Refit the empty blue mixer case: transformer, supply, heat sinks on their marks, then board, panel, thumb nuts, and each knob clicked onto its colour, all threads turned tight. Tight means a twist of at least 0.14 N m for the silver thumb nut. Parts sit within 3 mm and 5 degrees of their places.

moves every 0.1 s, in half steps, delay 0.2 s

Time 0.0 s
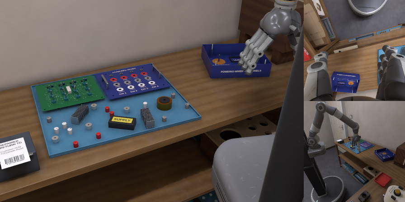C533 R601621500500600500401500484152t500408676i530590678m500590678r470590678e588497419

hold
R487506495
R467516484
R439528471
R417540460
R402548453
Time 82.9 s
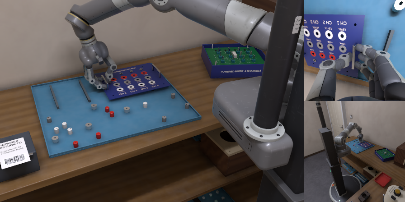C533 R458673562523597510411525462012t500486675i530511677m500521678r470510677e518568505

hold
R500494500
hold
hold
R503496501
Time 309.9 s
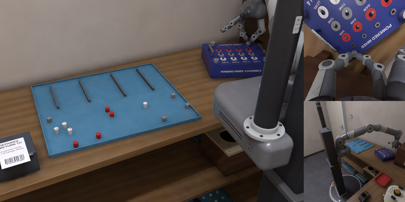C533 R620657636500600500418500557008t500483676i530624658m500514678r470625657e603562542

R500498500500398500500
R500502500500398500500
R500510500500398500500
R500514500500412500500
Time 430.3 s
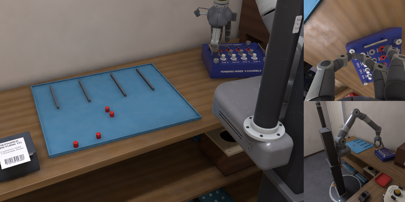C533 R575649595501600502536497593010t500481675i530594676m500515677r470595676e564521511

R523526545503514501500
R508526516
R501518502
R500508500502500499500
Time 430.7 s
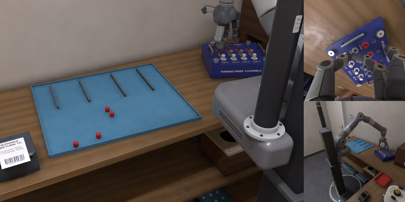C533 R583654609501600503548497588010t500481675i530594676m500515677r470595676e567533523

R500504500
hold
hold
hold
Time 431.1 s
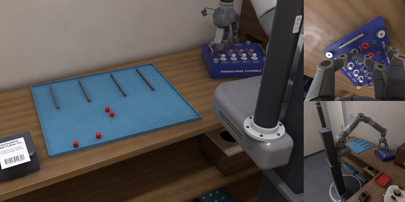C533 R583656609502600503548496587010t500481675i530594676m500515677r470595676e567534524

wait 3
R499506503
R496512505
R498516504
R500512500
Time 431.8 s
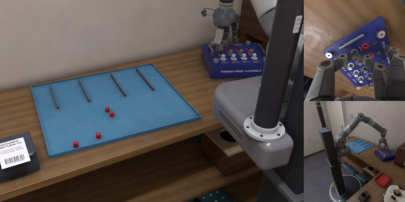C533 R583657609502600503548496587010t500481675i530594676m500515677r470595676e567535524

R500506500503500501500
hold
R500500500500500500500
hold
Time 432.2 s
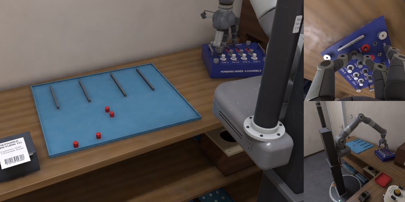C533 R583659609502600504548495587010t500481675i530594676m500515677r470595676e567536525

R500500500
Rt500507498m500489496
R500502500t500502499m500496499
Rt500499500m500501500
R500504500t500498500m500502500
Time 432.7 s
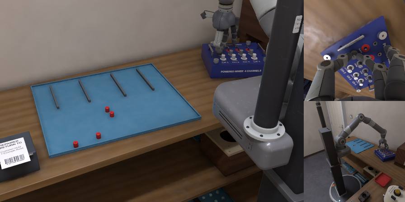C533 R583659609502600504548496587011t500481675i530594676m500515677r470595676e567536525

R499502498t500497500m500503500
R501494497t500497500
R502484496t500500499i500504498m500501500r500504498
R502478496t500501500i500514493m500501500r500515492
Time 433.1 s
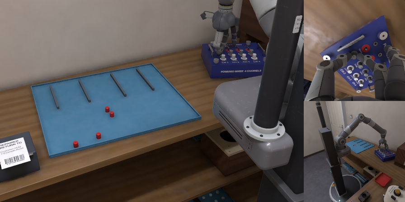C533 R583660609502600504548496587015t500479675i530594676m500517678r470595676e566536525

R502478499t500500501i500522488m500501500r500520488
Ri500518489r500519488
Ri500513491m500501500r500515489
R500500500i500510492
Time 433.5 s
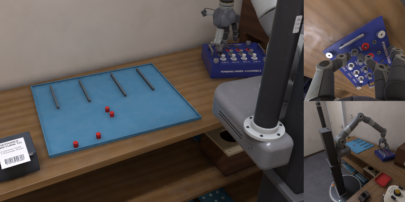C533 R583656609502600504548496587017t500478675i530607670m500519678r470608669e567534523

Rt500505500i500508493m500496500r500507495
Ri500505496
Rt500506500m500496500
Rt500506500m500496500
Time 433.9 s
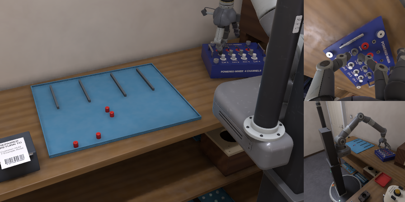C533 R583655609502600504548496587017t500478676i530622659m500519678r470623658e567534523

Rt500505500m500496500
Rt500506500m500496500
Rt500506500m500495500
Rm500496500
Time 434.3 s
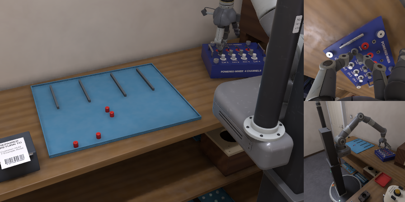C533 R583655609502600504548496587005t500485676i530625657m500514678r470625657e567534523

Rm500495500
R500502500t500508496i500498502m500489495r500497502
R500510500t500505498i500493506m500495498r500493506
R500518500i500493506m500495498r500493506
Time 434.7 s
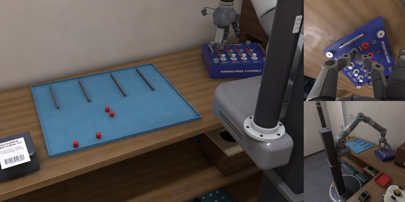C533 R583655609502600504548496587000t500490677i530625657m500510679r470625657e567534523

R500524500i500492506r500492506
R499536498t500509496m500488495r500493505
R499538498t500520490i500495504m500472485r500494504
R498538497t500531482i500492505m500458473r500492505
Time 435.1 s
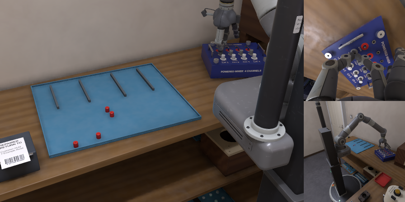C533 R583657609502600505548495587000t500490676i530616664m500509677r470616664e567534524

Rt500532481i500492505m500456471r500492505
Ri500492505r500492505
Ri500492505r500492505
R498526497t500527484i500496502m500460475r500496502
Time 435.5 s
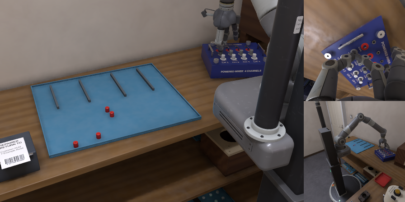C533 R583657609502600505548494587000t500492675i530608669m500508676r470607670e567535524

R498506497t500513493i500507495m500477489r500508495
R495486493t500494500i500516489m500502500r500518488
R487468487t500483501i500516489m500515502r500519487
R468464471i500512491r500514489
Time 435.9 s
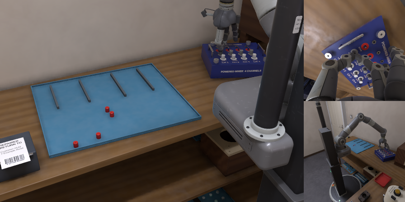C533 R583657609502600504548495587000t500491675i530607670m500508676r470607670e567534524

R440482447i500508493
R415498429i500505496
R405504422500498500500m500501500
R406504419
